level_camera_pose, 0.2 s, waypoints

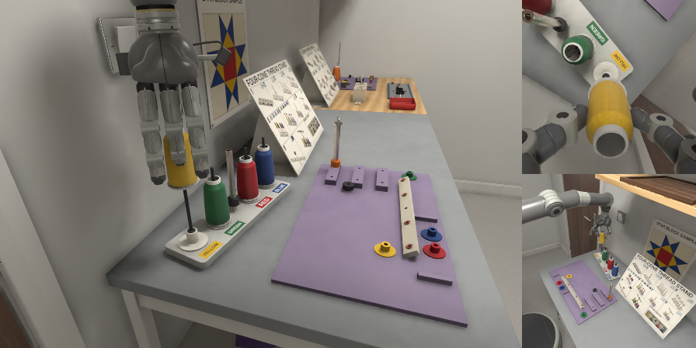R -146 187 498, 1 100 -4, 25 -4 -97, 39, tips 0 -32 175, 30 95 177, 0 30 177, -30 95 176. Base. Camera 404, -2 44 90, 100 4 0
R463547374501600496525496403039t500500500i500500500m500500500r500500500 B500500500

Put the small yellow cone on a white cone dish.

R463552374500600496525496403024t500513496m500479494
